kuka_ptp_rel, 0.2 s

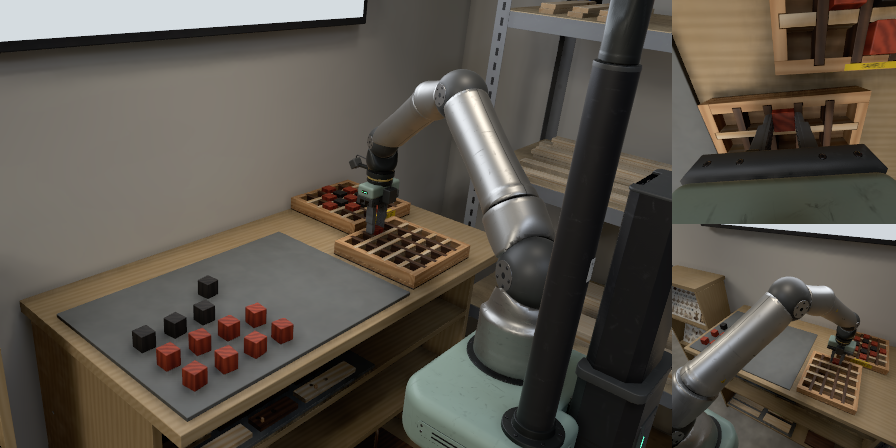R joints 32 51 4 75 -4 53 -27, 592 -305 850, 0 0 -100, 2 -100 0, 30. Torso joints 499. Camera -338 930 1530, 60 -69 -40, -74 -67 6

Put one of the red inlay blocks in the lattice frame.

PTP_REL {A1 0.00, A2 -0.19, A3 0.00, A4 0.02, A5 0.00, A6 0.16, A7 0.00}
GRIP(44.7)
